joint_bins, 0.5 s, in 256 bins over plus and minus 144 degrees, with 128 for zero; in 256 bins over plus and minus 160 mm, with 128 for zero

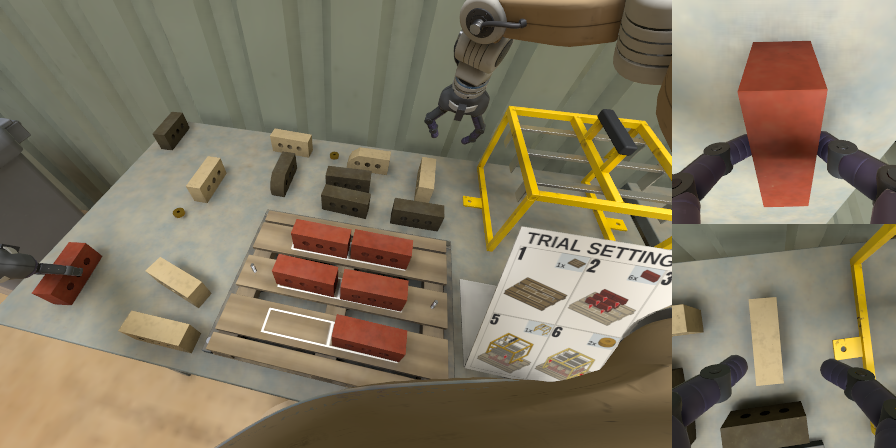R joints 107 32 -128 59 -66 8 -112, 548 -456 196, 23 -23 -95, -64 -77 3, 53, tips 0 -35 146, 0 34 147. L joints 83 41 -121 49 -35 19 1, 550 454 49, 35 -13 -93, 34 94 0, 38, tips 0 27 146, 0 -27 147. Torso joints 601. Base. Camera 89 -22 612, 57 -19 -80, -31 -95 0

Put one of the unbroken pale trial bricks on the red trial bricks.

118 127 128 124 138 124 124 106 128 128 128 128 128 128 128 128 128 127 128 128 128 38 128 106 117 128 159 109 128 128 128 128
